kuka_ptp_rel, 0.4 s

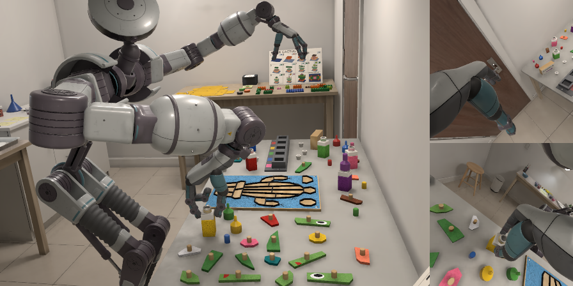R joints 131 73 -110 112 108 -109 -147, 510 -450 67, 1 1 -100, -99 -11 -1, 18, tips 21 31 153, 23 84 155, 8 55 93. L joints 118 81 -58 85 95 -80 -12, 698 636 355, 0 0 -100, -96 30 0, 119, tips 22 14 152, 30 -130 154, 6 -130 154. Torso joints 347. Base. Camera 766 -1417 557, -21 93 -29, 98 20 -8

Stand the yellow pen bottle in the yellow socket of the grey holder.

R: GRIP(0.0)
R: SET_thumb({thumb_x 1.0, thumb_y 8.7, thumb_z -2.3})
R: SET_index({index_x 1.9, index_y -7.5, index_z -2.3})
R: SET_middle({middle_x 0.1, middle_y -0.6, middle_z -5.2})
